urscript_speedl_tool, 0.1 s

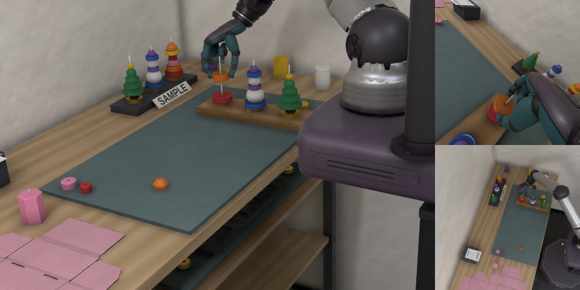R -29 553 1649, -4 96 -27, -99 0 14, 23, tips 15 20 124, 15 71 125, 6 45 63, -10 43 56, -22 42 51. Base. Camera 1504, -3 41 91, 100 7 0

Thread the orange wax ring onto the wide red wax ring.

speedl(in_tool([-0.021, 0.002, 0.061, 0.00, 0.00, 0.00]), a=5)
rq_move(234)
set_thumb([0.000, 0.000, 0.000])
set_index([0.000, 0.000, 0.000])
set_middle([0.000, 0.000, 0.000])
set_ring([0.000, 0.000, 0.000])
set_little([0.000, 0.000, 0.000])
set_base([0.000, 0.000, 0.00])
